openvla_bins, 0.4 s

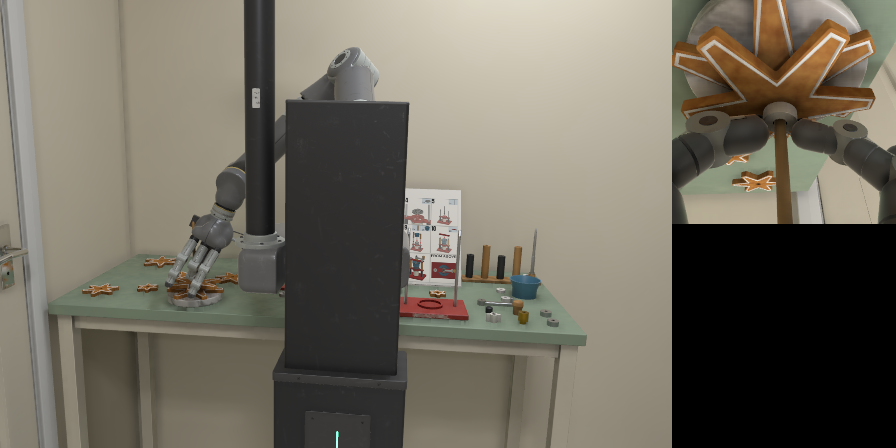R -372 139 1479, -43 89 13, -6 12 -99, 14, tips 0 -22 158, 30 94 177, 0 15 160, -30 94 176. Base. Camera 491, 2 -98 -19

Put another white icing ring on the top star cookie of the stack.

128 130 128 128 128 128 0 128 128 128 128 128 128 128 128 128 128 128 128 128 128 128
